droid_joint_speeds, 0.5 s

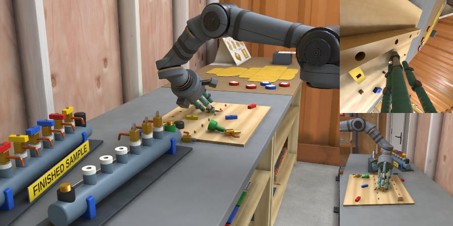R joints 10 8 70 66 -87 71 -42, 616 -405 36, -15 -79 -59, 79 -46 41, 33. Torso joints 732. Base. Camera 179 925 397, 39 -88 -27, -92 -40 -2

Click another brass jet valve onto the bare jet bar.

[0.00, 0.00, -0.01, 0.03, -0.02, -0.03, 0.03, 1.00, 0.000, 0.000, 0.000, 0.000]
